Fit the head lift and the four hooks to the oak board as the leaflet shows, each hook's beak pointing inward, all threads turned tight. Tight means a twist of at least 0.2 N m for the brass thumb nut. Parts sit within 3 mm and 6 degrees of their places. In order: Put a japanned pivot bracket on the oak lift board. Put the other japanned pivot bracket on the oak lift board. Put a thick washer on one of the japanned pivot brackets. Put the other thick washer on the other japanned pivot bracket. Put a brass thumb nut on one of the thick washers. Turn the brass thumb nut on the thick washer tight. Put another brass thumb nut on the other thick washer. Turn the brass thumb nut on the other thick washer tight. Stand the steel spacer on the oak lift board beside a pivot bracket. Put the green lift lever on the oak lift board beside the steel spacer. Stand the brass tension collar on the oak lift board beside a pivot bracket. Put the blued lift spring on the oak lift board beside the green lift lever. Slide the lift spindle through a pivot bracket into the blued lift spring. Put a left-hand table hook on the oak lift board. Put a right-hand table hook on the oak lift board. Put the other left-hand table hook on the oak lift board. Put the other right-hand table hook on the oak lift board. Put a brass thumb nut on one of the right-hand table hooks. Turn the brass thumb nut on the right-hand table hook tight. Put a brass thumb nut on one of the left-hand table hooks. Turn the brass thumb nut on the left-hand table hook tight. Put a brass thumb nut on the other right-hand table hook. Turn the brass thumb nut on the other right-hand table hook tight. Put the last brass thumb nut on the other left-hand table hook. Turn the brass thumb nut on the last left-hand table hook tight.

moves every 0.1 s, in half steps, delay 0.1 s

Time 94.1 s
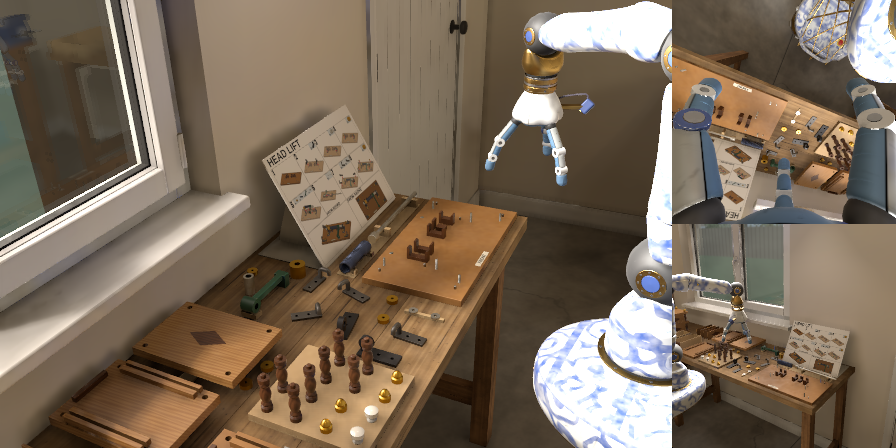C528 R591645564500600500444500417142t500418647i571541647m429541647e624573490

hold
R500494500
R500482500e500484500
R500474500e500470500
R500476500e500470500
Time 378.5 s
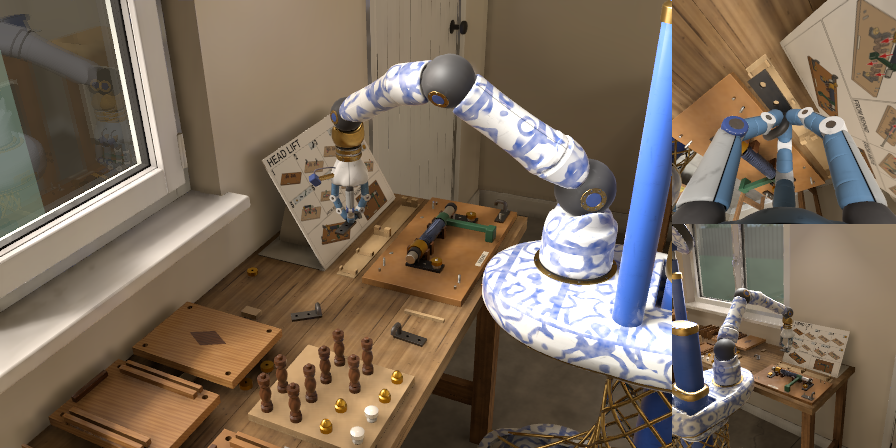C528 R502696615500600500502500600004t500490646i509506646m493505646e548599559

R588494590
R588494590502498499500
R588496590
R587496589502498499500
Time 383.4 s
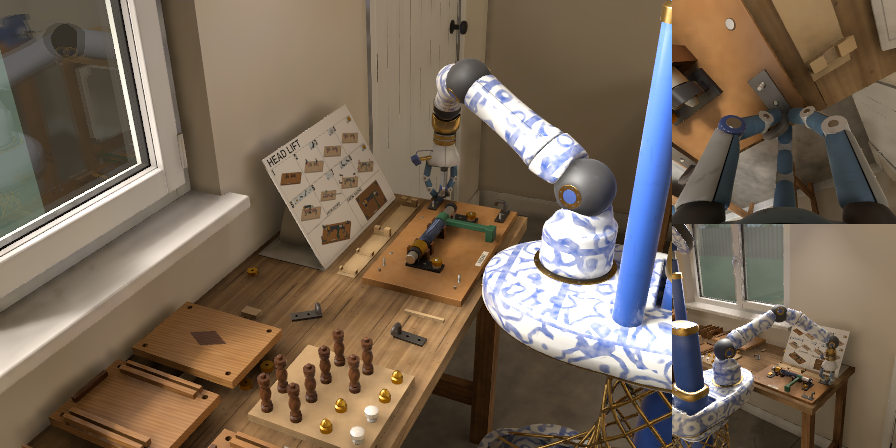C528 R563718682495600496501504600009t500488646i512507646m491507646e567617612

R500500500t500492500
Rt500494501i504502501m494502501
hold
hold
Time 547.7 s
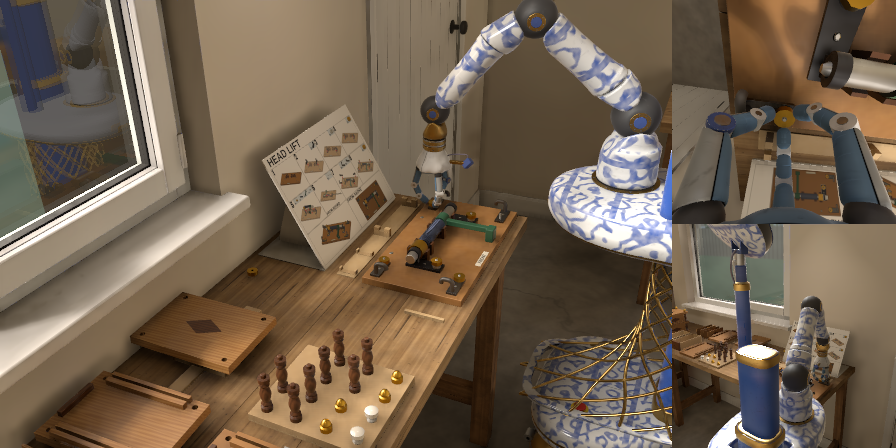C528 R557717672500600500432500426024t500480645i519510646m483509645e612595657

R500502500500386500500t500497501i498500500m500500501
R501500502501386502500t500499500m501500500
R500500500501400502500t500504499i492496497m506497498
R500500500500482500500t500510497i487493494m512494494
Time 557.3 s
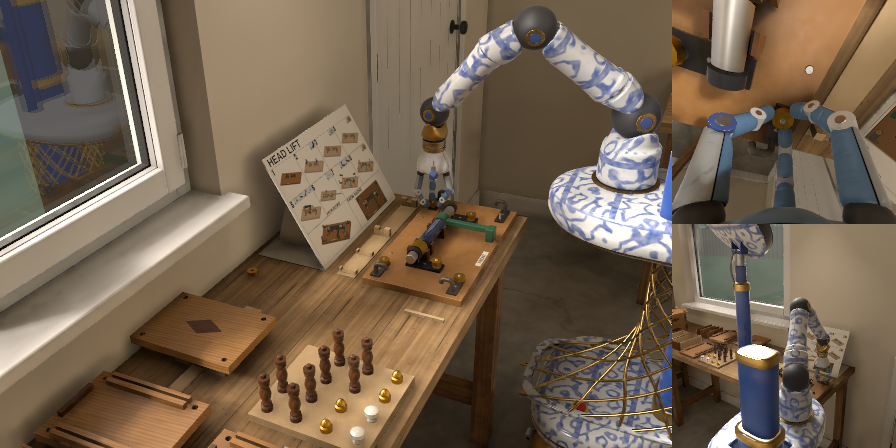C528 R557717672500600500421500561024t500479647i519506645m485511646e608597644

R500500500500492500500t500501499
R500498500500456500500
R500496500500416500500
R500498500500400500500e506492526
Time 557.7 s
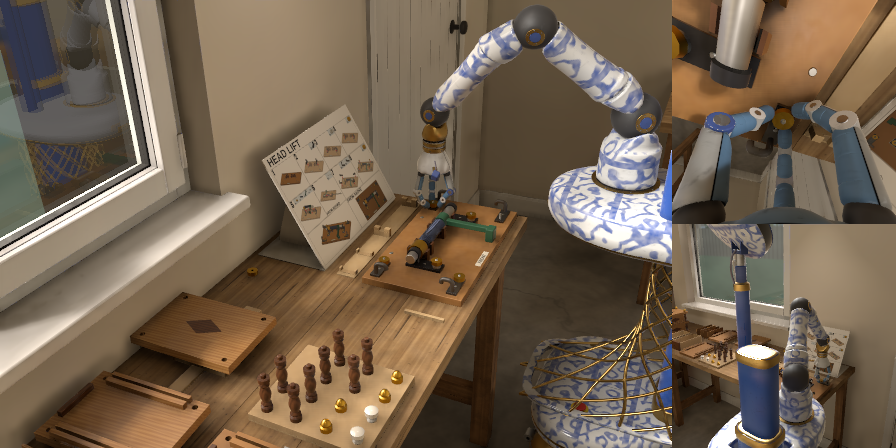C528 R557717672500600500413500549026t500479646i520507646m483511646e608597645

R498498501500398500500
R500500500500398500500
R501502502500398500500
R500502500500396500500
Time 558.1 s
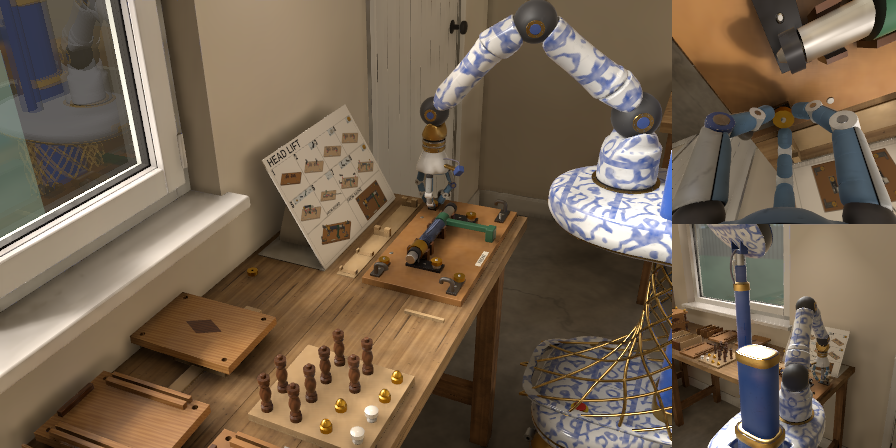C528 R557717672500600500403500474026t500479645i520507646m483511646e610595652

R498500501500404500500t500500501i500504501m501498500
R498500501500442500500t500502501m503497500
R500500500500480500500
Rt500504500m504498500
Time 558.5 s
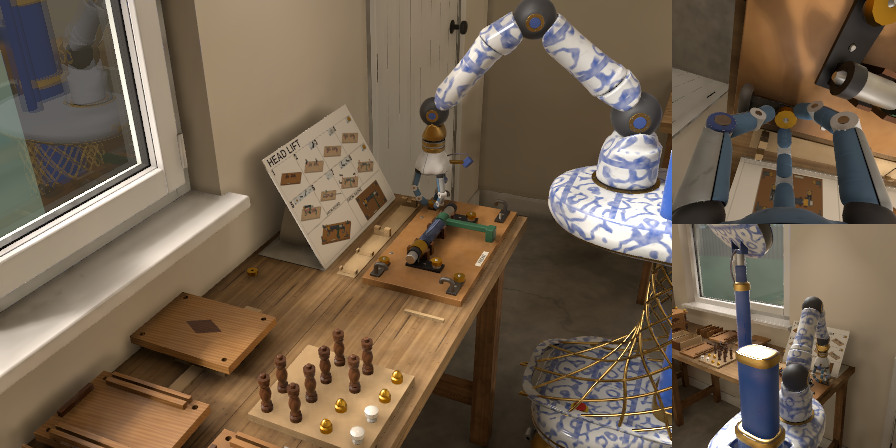C528 R557717672500600500437500423026t500479646i521510646m484510646e611595658

Rt500502499i496498498m503498498
Rt500507497i489494496m509494495
Rt500508496i487493494m511493493
Rt500510495i486493493m513492492
Rt500512494i484492492m516491491
Rt500514493i482491490m518490489
Rt500516492i479489488m520488487
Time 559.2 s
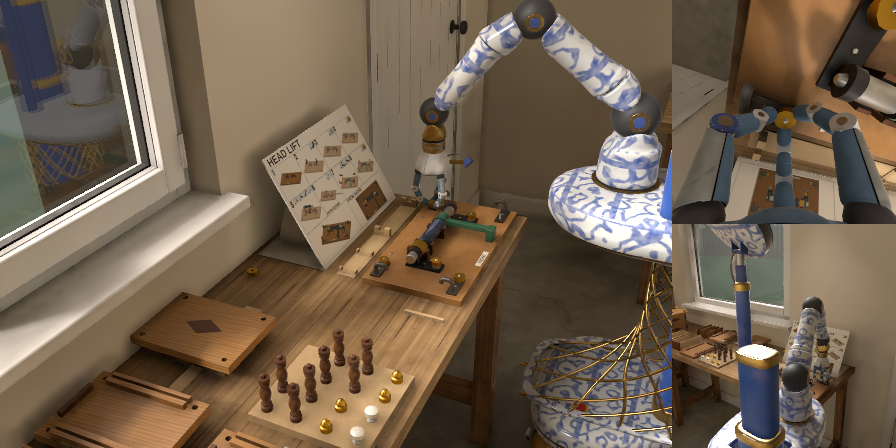C528 R557718672500600500440500420019t500482645i518510646m487507645e611595658

R502498499500504500500t500518490i476487485m523487484
R502498499500518500500
R502498499500534500500
R502498499498542501500i475488485m522486484
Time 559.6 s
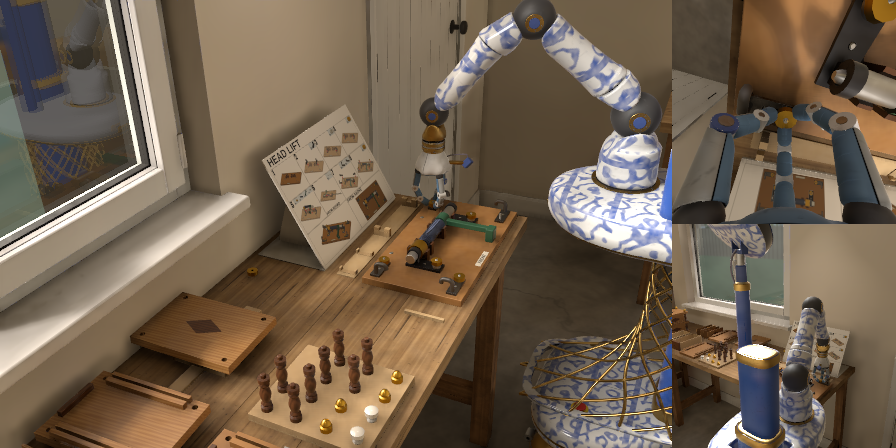C528 R557718672500600500433500426018t500483645i519508645m488508645e611595658

R502498499498542501500
R500498497500542500500i473491485m520483484
R500498497500542500500i472493485e496502477
R500498497500542500500i472495486m519480484
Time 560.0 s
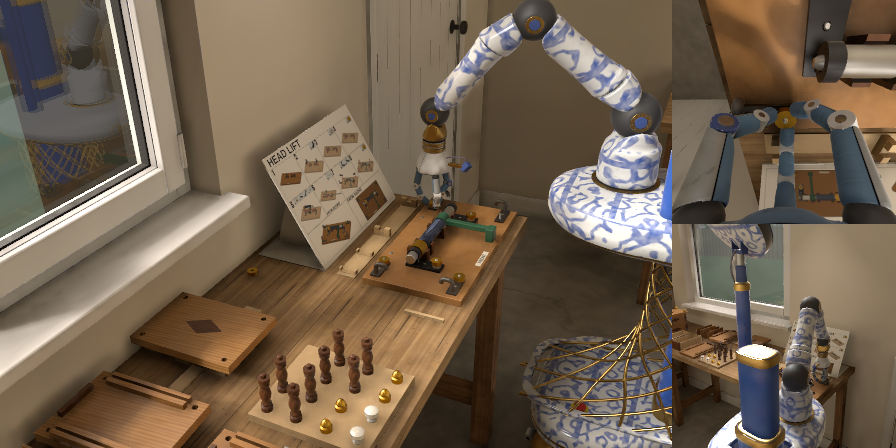C528 R557718672500600500413500450019t500483645i520504645m490511645e611595655

R500498500500542500500i472497486m518479484
R500498500500542500500
R500498497500544500500i471498486m517478484
R500498497500544500500
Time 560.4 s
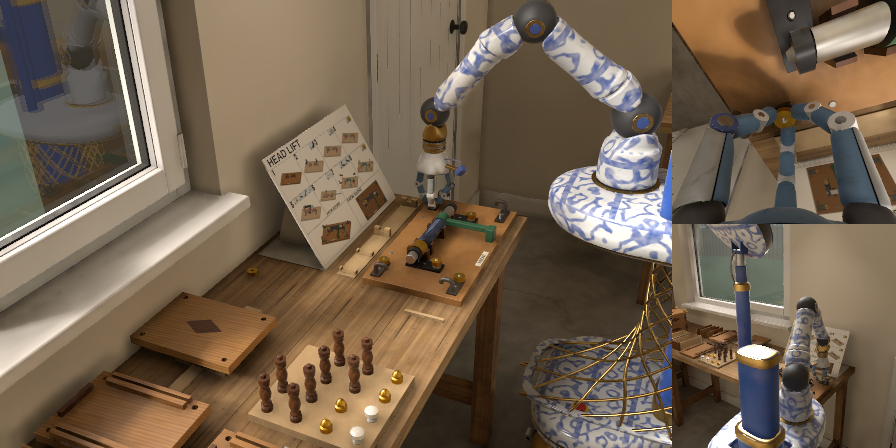C528 R557718672500600500402500480018t500482645i517508645m491511645e610596651

R502498499500540500500i475493486m516477484
R502498499500530500500
R500498497500520500500i476492486m515475484
R500500500500500500500
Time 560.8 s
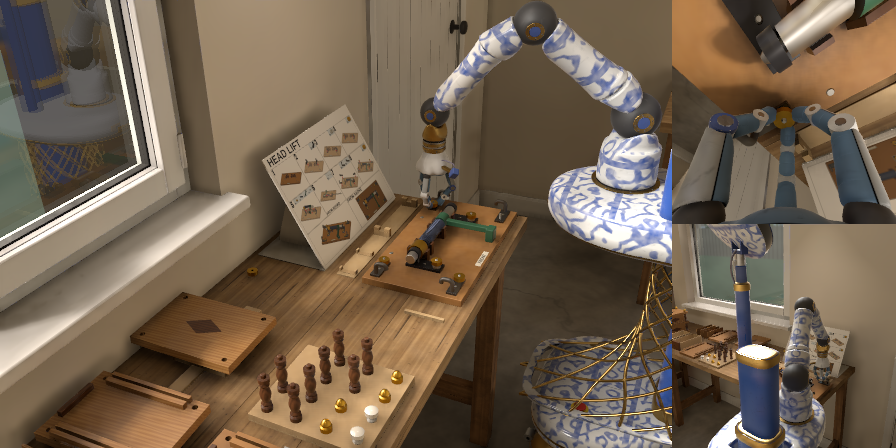C528 R557718672500600500400500505018t500482645i516509645m491511645e609596649

hold
Ri477492487m515474483
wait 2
Rt500518491i480492489m516478484
Rt500508497i490497496m508492495
Rt500499500i500501500m499500500
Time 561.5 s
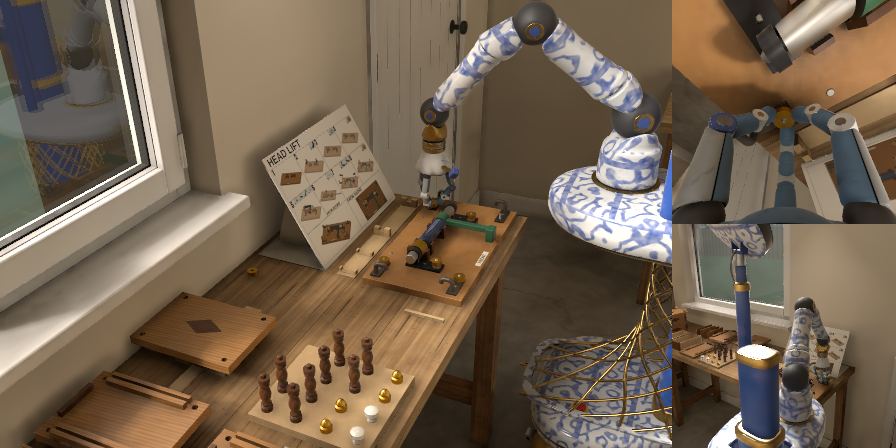C528 R557718672500600500400500502018t500482645i516509645m490510645e609596649

Ri500501500m499500500
Rt500498500i501501500m498500500
R500500500500500500500m498499500
hold
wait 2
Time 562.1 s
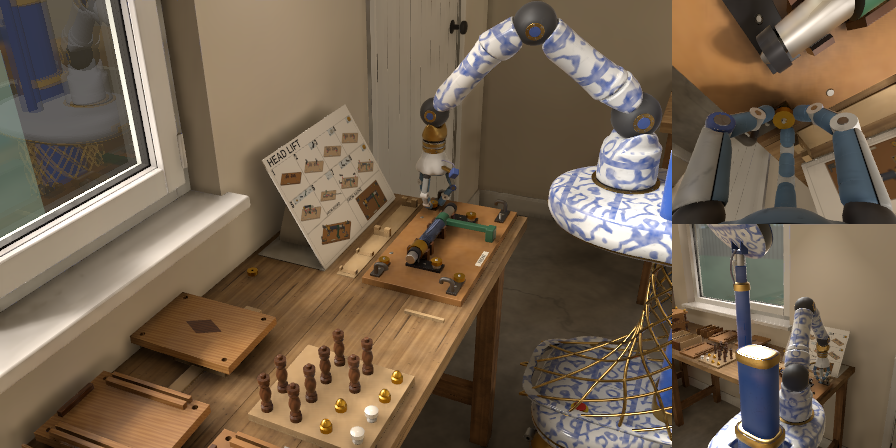C528 R557718672500600500400500503024t500479646i518510645m488512646e609596649

hold
R501492502m500499499
R501484502
R502470499
R502458499m498501501
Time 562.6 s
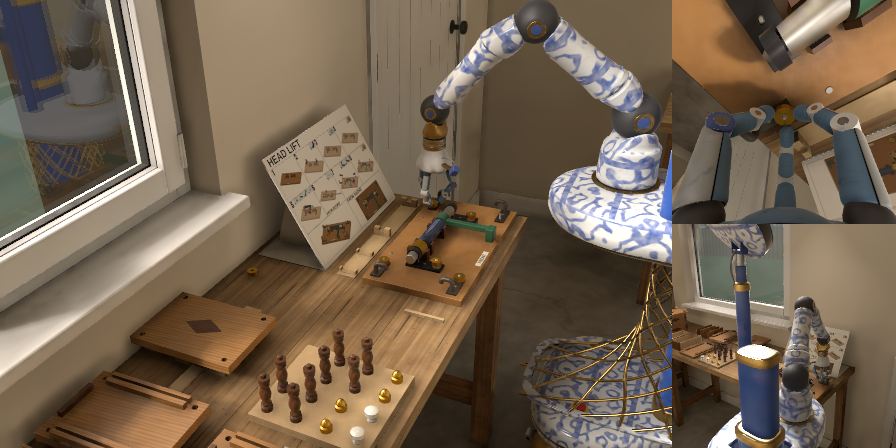C528 R557716672500600500400500503023t500479646i518510646m488511645e610595649

R500450500t500499500i500501500m494501501
R500450500t500497501i503502501m492502502
R500460500t500491501i508505501m488504501
R500472500t500487501i512507501m487506501
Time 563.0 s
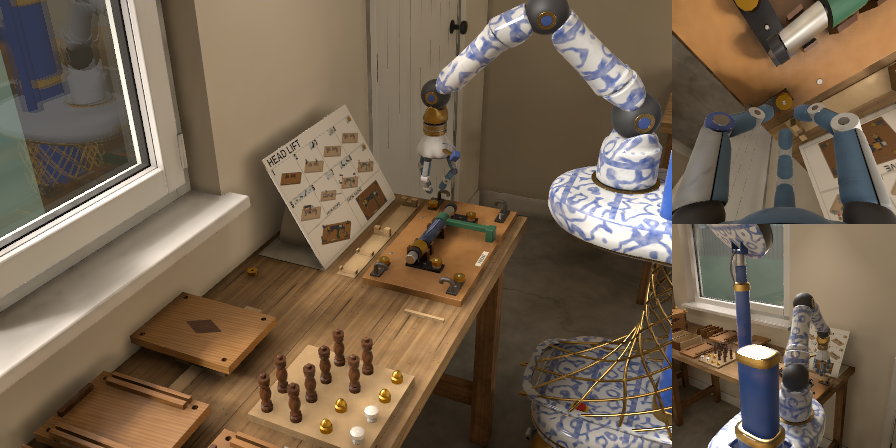C528 R557705672500600500400500503030t500477646i520512646m481513646e615590648

R500486500
hold
Ri502501500m497501500
hold
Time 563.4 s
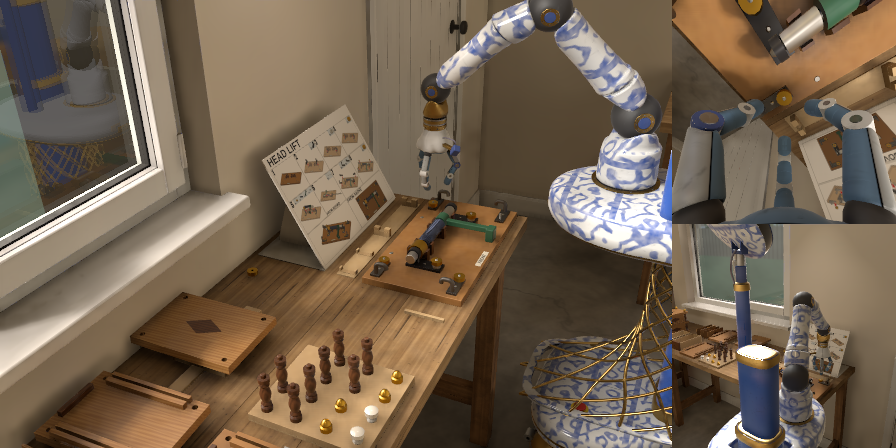C528 R557702672500600500400500503054t500465647i530518647m470518647e617589648

hold
B500503500
B501507500
B502512500
B503518500
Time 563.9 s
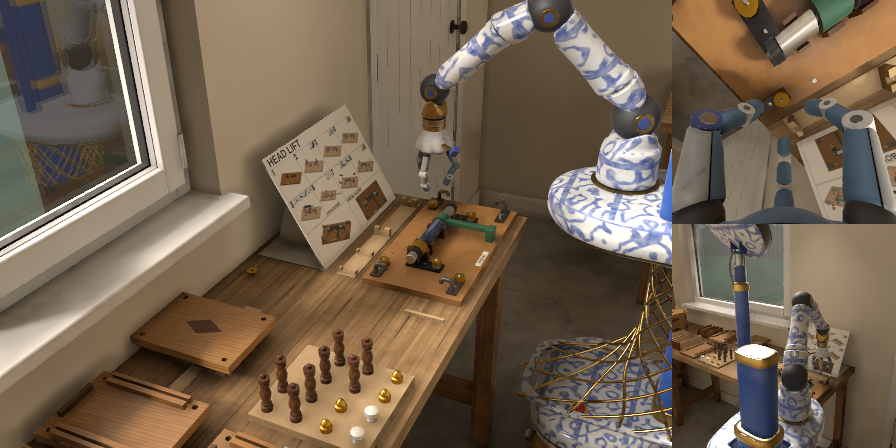C528 R556702670500600500400500503055t500465647i530518647m469518647e616589647

B503523500
B503527500
B504531501
B505536501
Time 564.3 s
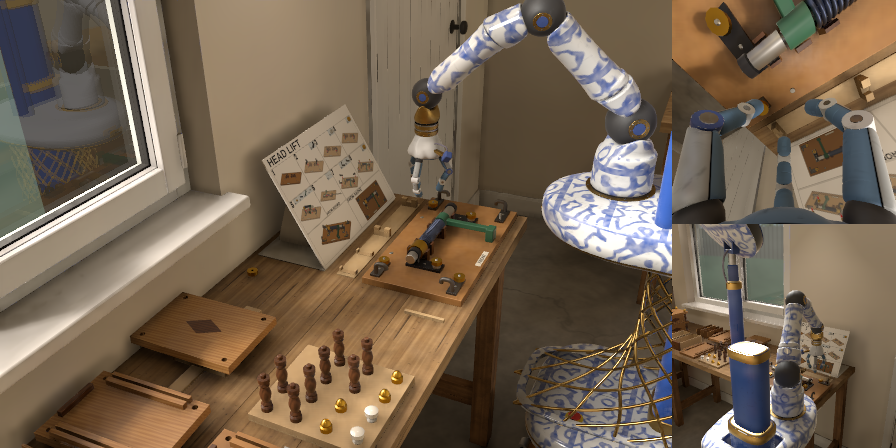C528 R550702662500600500400500503055t500465647i530518647m469518647e610589639

B506540500
B506544500
B506547500
B507550500
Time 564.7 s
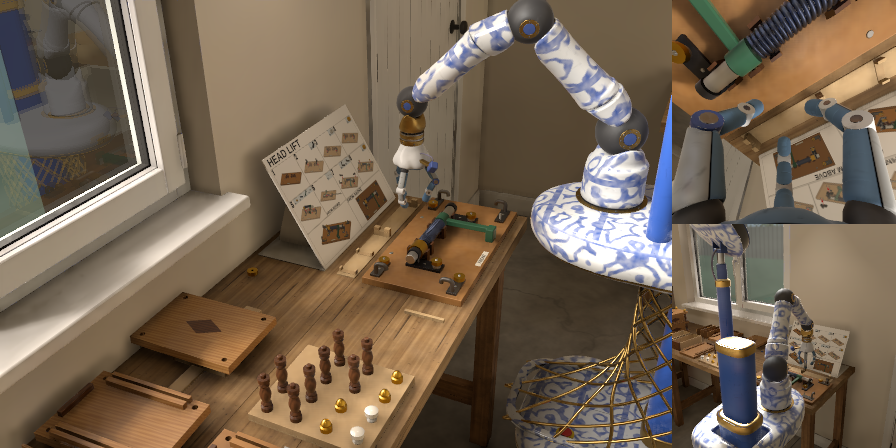C528 R539702646500600500400500503055t500465647i530518647m469518647e600589624

B507552501
B507554501
B508556500
B508557500
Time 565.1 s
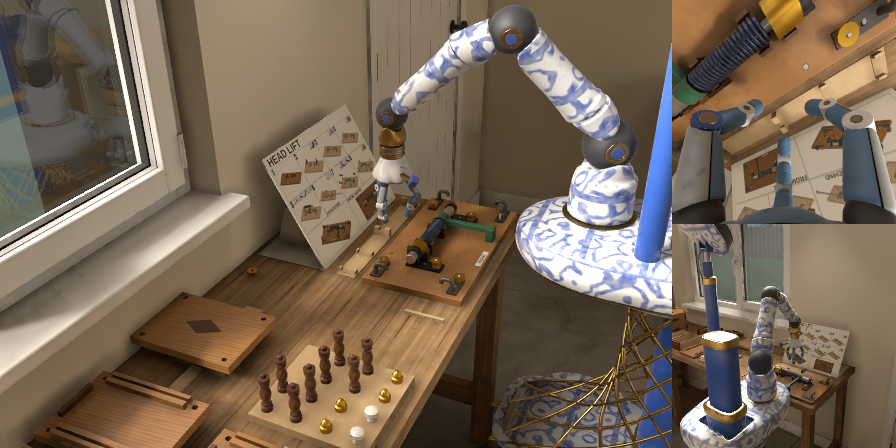C528 R525702627500600500400500502055t500465647i530518647m469518647e586589605

B508558501
B508559501
B508558500
B508557500
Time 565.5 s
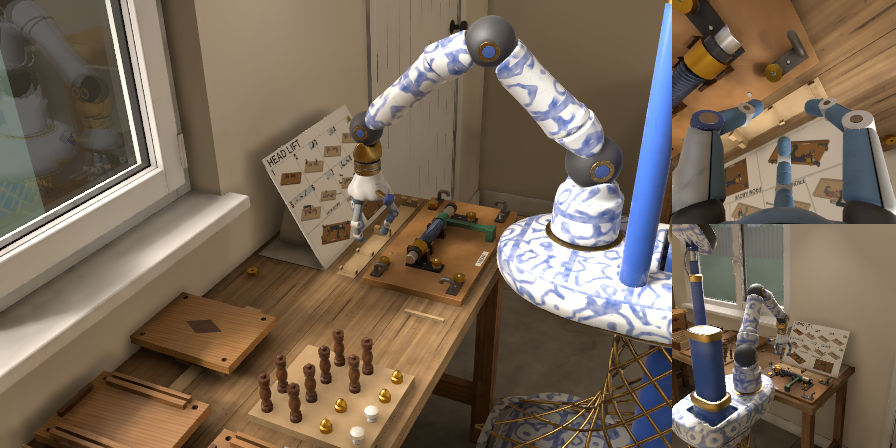C528 R510702605500600500400500502055t500465647i530518647m469518647e571589584

R501498502 B508556501
B507555501
B507553500
B507551500
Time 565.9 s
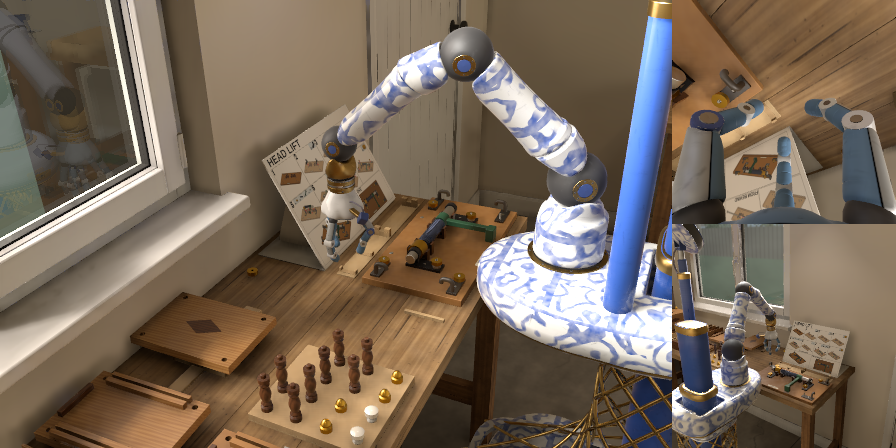C528 R496702585500600500400500502055t500465647i530518647m469518647e557589563

B507548501
B506545501
B505541500
B505536500
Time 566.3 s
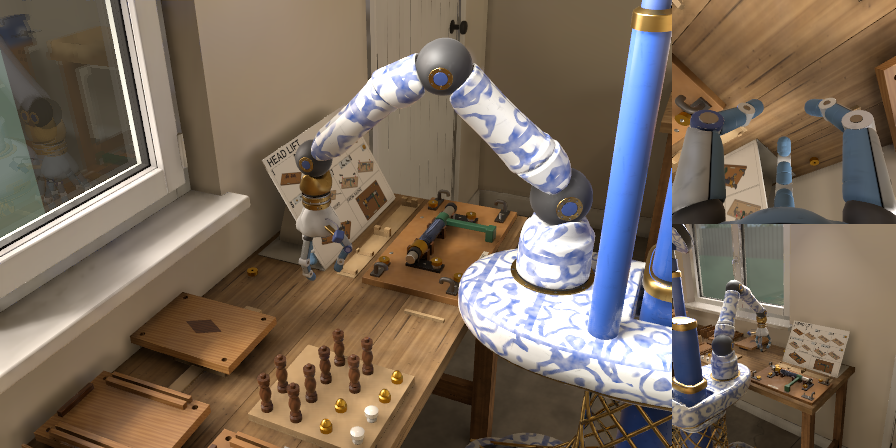C528 R485702570500600500400500502055t500465647i530518647m469518647e544589546

B505532500
B504528500
B503524500
B502519501
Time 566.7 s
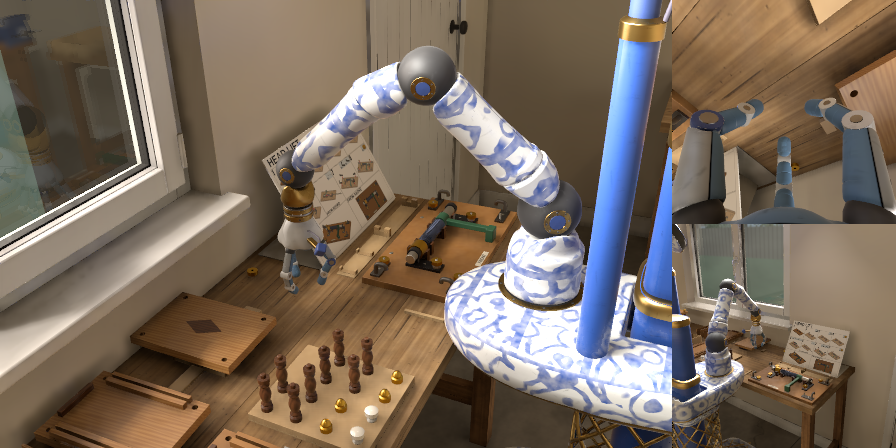C528 R475702556500600500400500502055t500465647i530518647m469518647e535589534

B502514500
B502509500
hold
hold
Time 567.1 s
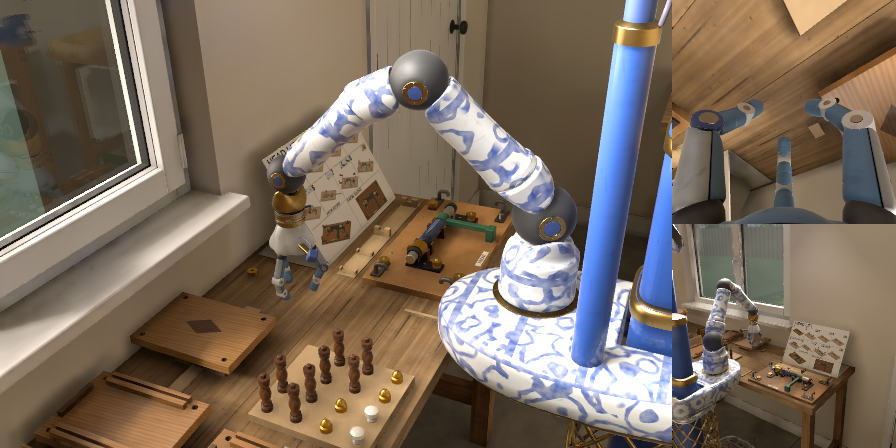C528 R472702552500600500400500502055t500465647i530518647m469518647e532589528

hold
hold
hold
R495500507501498504500
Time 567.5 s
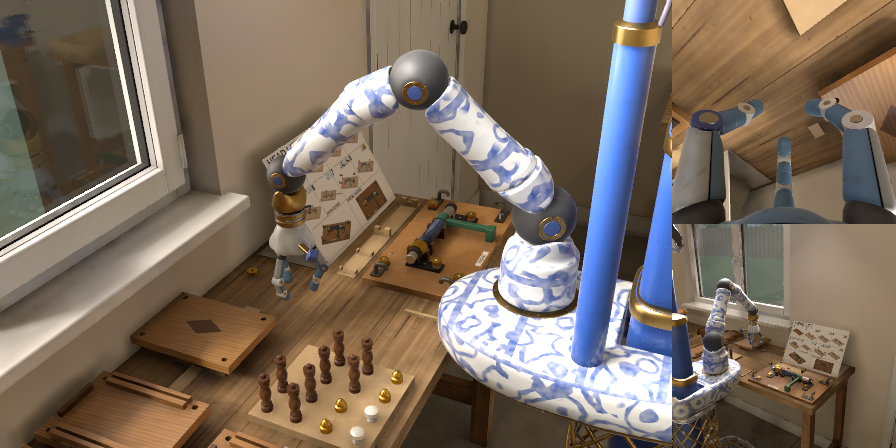C528 R472702552500600500400500502055t500465647i530518647m469518647e531589528

R490502516503494510500
R482506528507488520500
R474508537507484530500
R467510545509482536500
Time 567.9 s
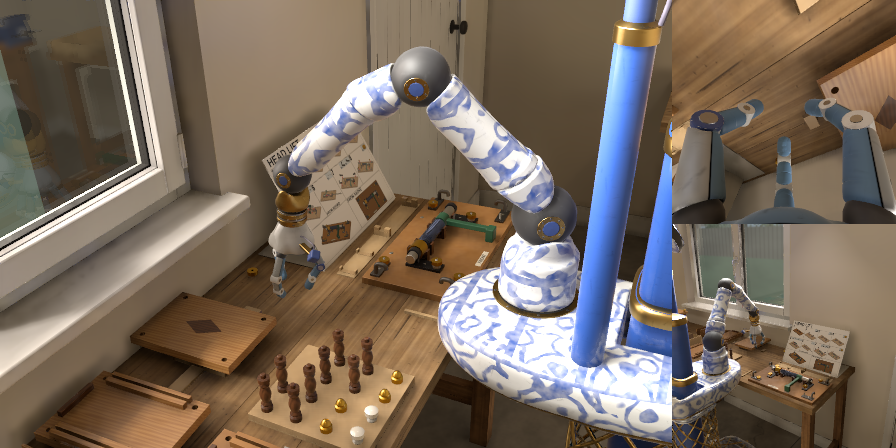C528 R469703556492600502400492497055t500465647i530518647m469518647e532588530

R461512553515480540500
R461512556517478543500
R462512558520478543500
R463512559522480542500
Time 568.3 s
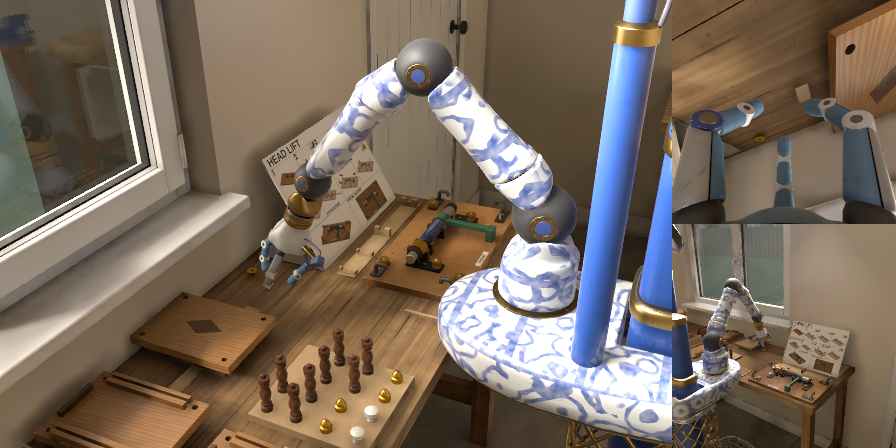C528 R459706568459591509410462477055t500465647i530518647m469518647e535587541

R459512557522482542500
R459512557522482542500
R459510557523482540500
R462508555521486535500
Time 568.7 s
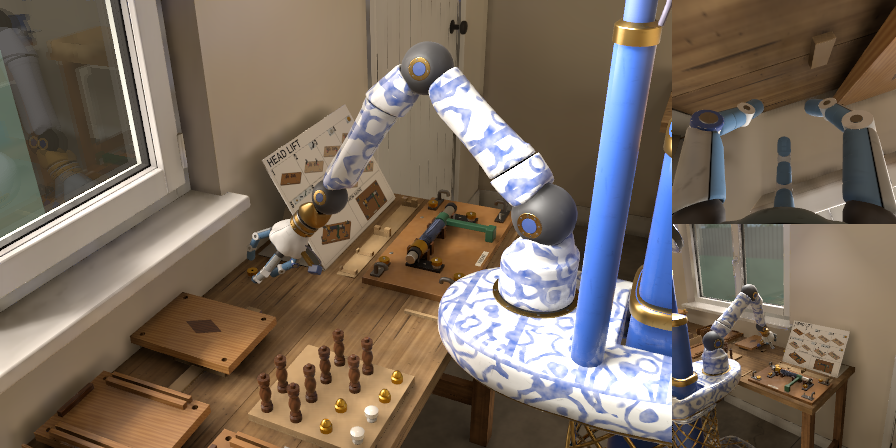C528 R450709581433573515429444458055t500465647i530518647m469518647e539595566

R467508551516490528500
R471508550510494518500
R474504550506498511500
R476502546
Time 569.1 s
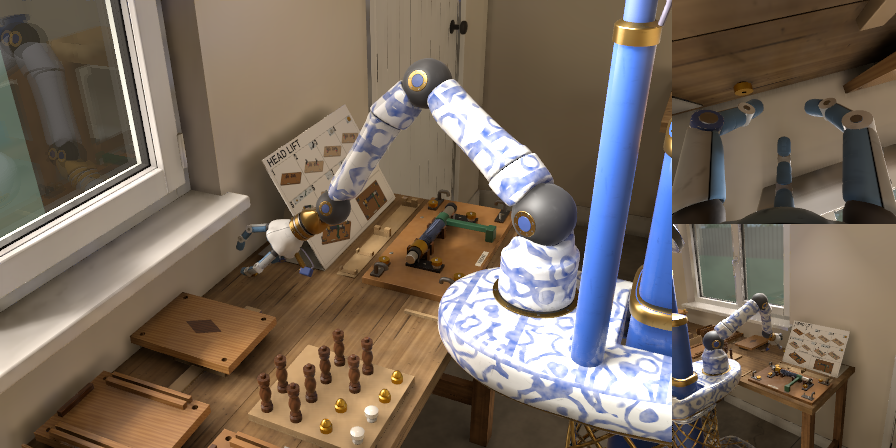C528 R442710592421559518442438447055t500465647i530518647m469518647e541607581

R480504545
R482502541
R484502534
R489502525
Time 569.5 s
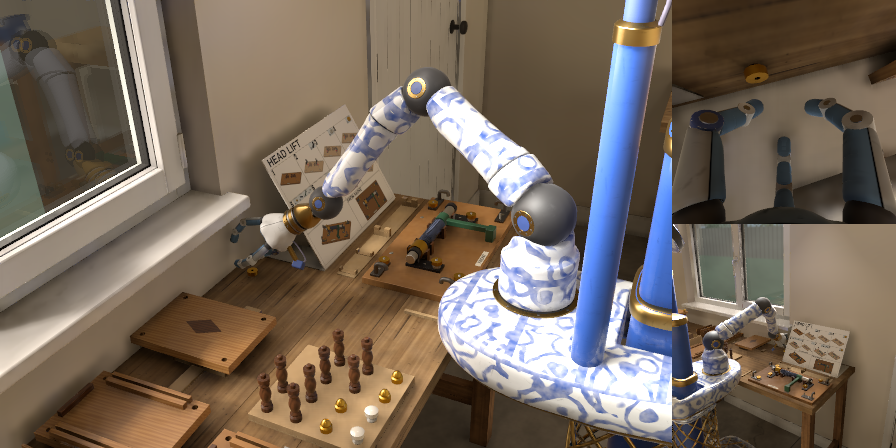C528 R438710602420557518443437447055t500465647i530518647m469518647e542612585

R493500516
hold
hold
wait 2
R500508497
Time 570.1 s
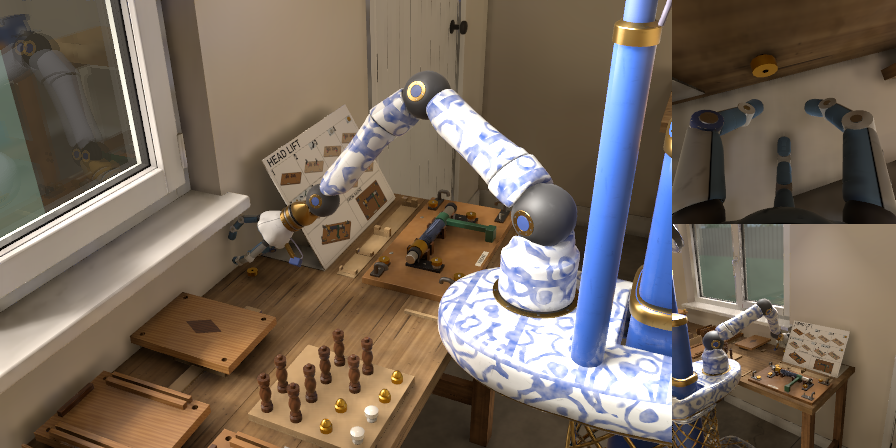C528 R436711605420557518443437447055t500465647i530518647m469518647e542615587

R501516494
R496522495
R492526496
R490526498
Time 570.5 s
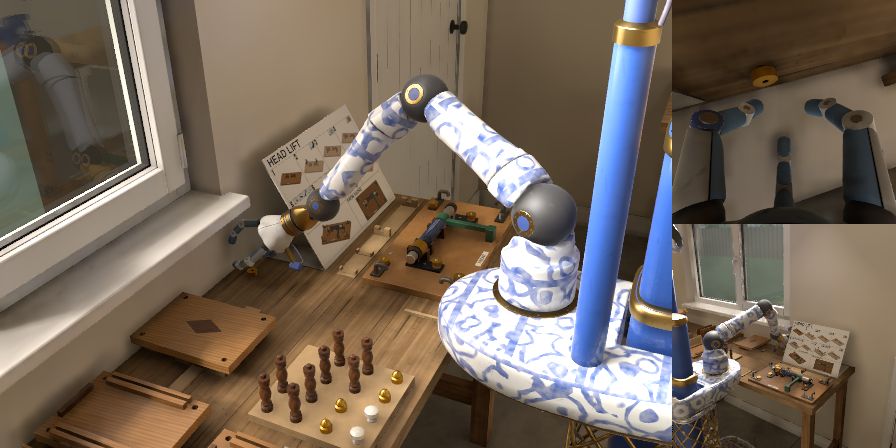C528 R436714604420557518443437447055t500465647i530518647m469518647e541617587

R492522496
R495510488
R499504477
R501500473
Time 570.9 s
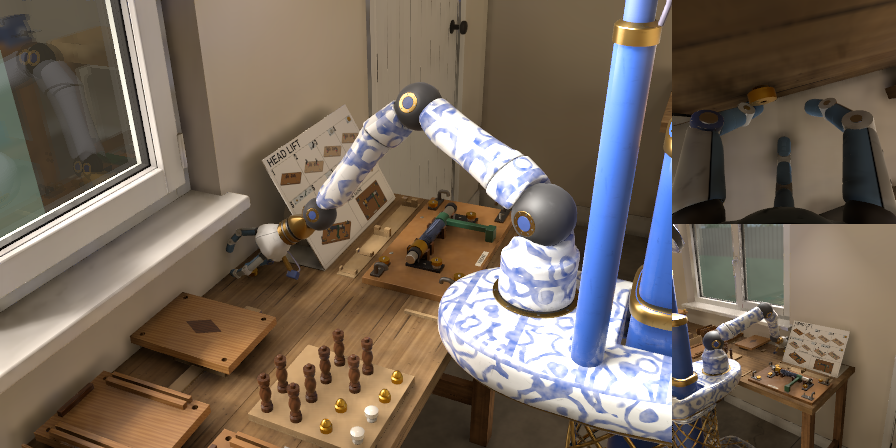C528 R434718603420557518443437447055t500465647i530518647m469518647e538620587

R501500473
R502500477
R500498484
R499498490
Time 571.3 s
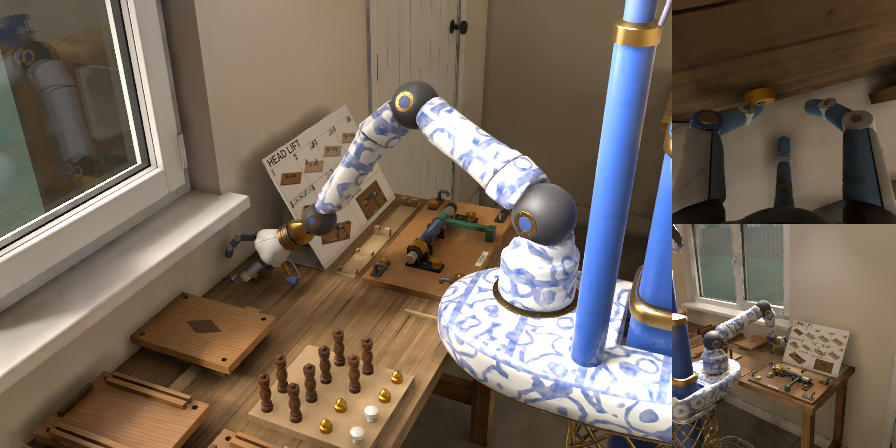C528 R435718597420557518443437447055t500465647i530518647m469518647e536618584

hold
R500500500
hold
hold
R494500499
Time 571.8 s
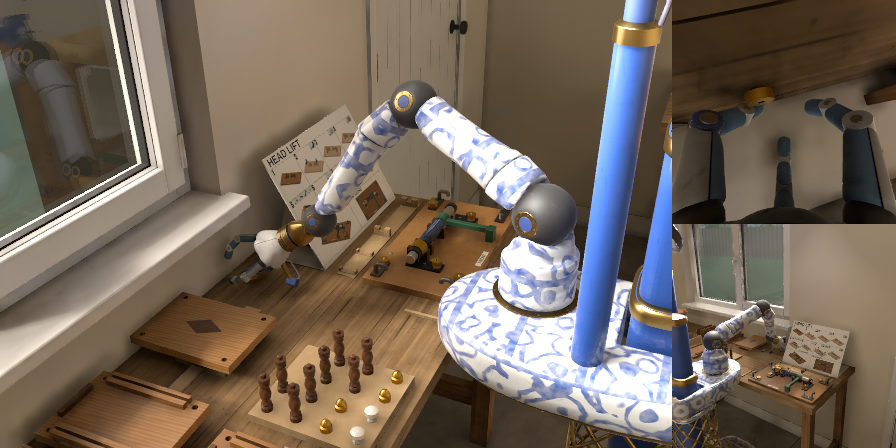C528 R434718596420557518443437447055t500465647i530518647m469518647e535618583

R487500497
R483500496
R483498496
R493498488
